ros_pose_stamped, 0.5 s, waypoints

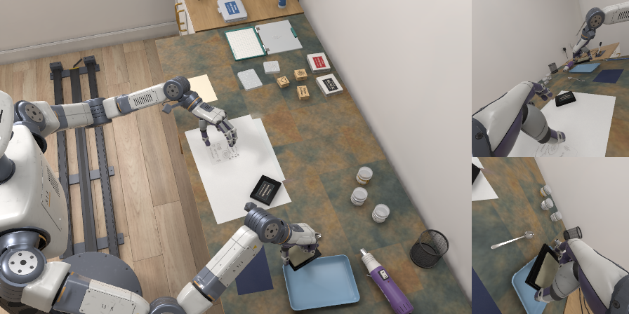R 746 -247 102, 9 -33 -94, 96 28 0, 61, tips 15 -3 124, 16 100 125, 6 45 62, -11 42 56, -22 42 51. L 616 181 121, 15 -50 -85, -74 51 -43, 79, tips 15 0 124, 24 -94 125, 6 -94 125, -10 -40 66, -21 -39 60. Base. Camera 433 -726 1321, 15 57 -81, 97 -26 -1
right_pose: {position: {x: 0.7457, y: -0.2471, z: 0.1023}, orientation: {x: 0.593, y: 0.787, z: -0.103, w: 0.138}}
right_gripper: {position: 0.0611}
right_thumb: {thumb_x: 0.0153, thumb_y: -0.0035, thumb_z: 0.1242}
right_index: {index_x: 0.0155, index_y: 0.1002, index_z: 0.1253}
right_middle: {middle_x: 0.0061, middle_y: 0.0452, middle_z: 0.0623}
right_ring: {ring_x: -0.0105, ring_y: 0.0424, ring_z: 0.0560}
right_little: {little_x: -0.0220, little_y: 0.0418, little_z: 0.0508}
left_pose: {position: {x: 0.6155, y: 0.1813, z: 0.1209}, orientation: {x: 0.415, y: -0.869, z: 0.267, w: 0.041}}
left_gripper: {position: 0.0792}
left_thumb: {thumb_x: 0.0153, thumb_y: 0.0004, thumb_z: 0.1242}
left_index: {index_x: 0.0239, index_y: -0.0940, index_z: 0.1255}
left_middle: {middle_x: 0.0058, middle_y: -0.0936, middle_z: 0.1254}
left_ring: {ring_x: -0.0097, ring_y: -0.0401, ring_z: 0.0661}
left_little: {little_x: -0.0208, little_y: -0.0389, little_z: 0.0596}
base: {forward: 0.0000, left: 0.0000, turn_left: 0.000}

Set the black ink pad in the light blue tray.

right_pose: {position: {x: 0.7786, y: -0.2908, z: 0.0869}, orientation: {x: 0.694, y: 0.698, z: -0.124, w: 0.122}}
right_gripper: {position: 0.0460}
right_thumb: {thumb_x: 0.0158, thumb_y: 0.0171, thumb_z: 0.1250}
right_index: {index_x: 0.0159, index_y: 0.0804, index_z: 0.1279}
right_middle: {middle_x: 0.0061, middle_y: 0.0444, middle_z: 0.0629}
right_ring: {ring_x: -0.0107, ring_y: 0.0426, ring_z: 0.0557}
right_little: {little_x: -0.0216, little_y: 0.0418, little_z: 0.0508}
left_pose: {position: {x: 0.6286, y: 0.2081, z: 0.0705}, orientation: {x: 0.251, y: -0.950, z: 0.129, w: -0.130}}
left_index: {index_x: 0.0241, index_y: -0.0940, index_z: 0.1255}
left_middle: {middle_x: 0.0058, middle_y: -0.0938, middle_z: 0.1254}
left_ring: {ring_x: -0.0098, ring_y: -0.0402, ring_z: 0.0660}
left_little: {little_x: -0.0205, little_y: -0.0389, little_z: 0.0598}
base: {forward: 0.0000, left: 0.0002, turn_left: 0.000}
